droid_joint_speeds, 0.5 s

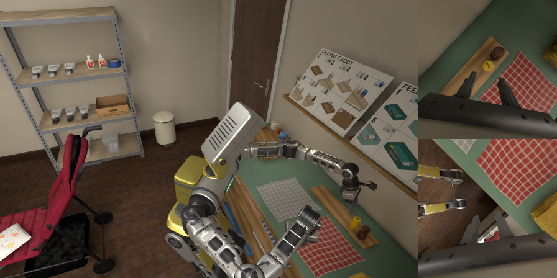R joints 96 32 -81 99 102 -94 -32, 429 -77 171, -3 15 -99, 98 18 0, 34. L joints 89 32 -79 58 81 -75 8, 657 237 136, 37 -12 -92, -30 -95 0, 48. Torso joints 316. Base. Camera 328 -710 1093, -32 73 -60, 91 41 0

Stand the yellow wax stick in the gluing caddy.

[0.00, 0.00, 0.00, 0.00, 0.00, 0.00, 0.00, 0.69, -0.13, -0.15, 0.01, -0.27, -0.02, 0.15, -0.19, 0.56, 0.000, 0.000, 0.000, 0.000]
